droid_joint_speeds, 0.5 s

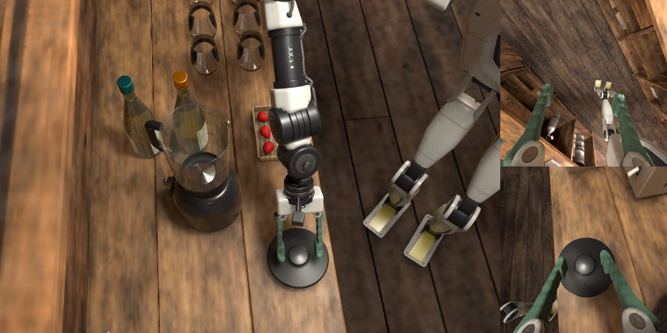R joints -61 145 47 97 -17 -6 105, 656 -192 68, 41 41 -81, 70 -72 -1, 70. L joints 2 144 25 102 -73 48 131, 471 441 432, 0 0 -100, 0 -100 0, 124. Torso joints 526. Camera 983 -73 1204, -34 -27 -90, -63 78 0

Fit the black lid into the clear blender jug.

[-0.08, 0.04, -0.01, -0.07, 0.04, -0.01, -0.02, 0.43, 0.00, 0.00, 0.00, 0.00, 0.00, 0.00, 0.00, 0.00, 0.000]
